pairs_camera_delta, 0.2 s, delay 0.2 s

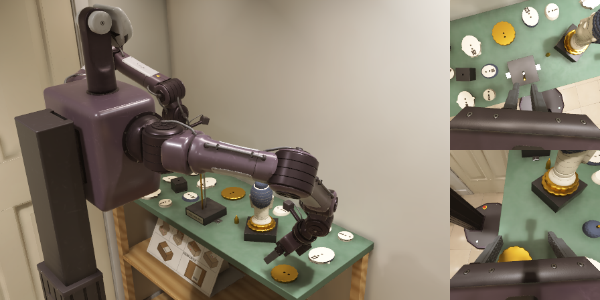R 159 302 1508, -44 54 72, 68 -31 66, 89. L -100 60 1710, 28 83 48, 38 36 -85, 22. Base. Camera 948, -3 -91 -41

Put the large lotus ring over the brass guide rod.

R: position x=+4 y=-3 z=-4 rotation rx=-0.3 ry=+26.5 rz=+10.9 | L: position x=+40 y=-55 z=+38 rotation rx=+2.1 ry=+5.9 rz=-2.5 grip=+39 | base forward=+0 left=+0 turn_left=+0.0
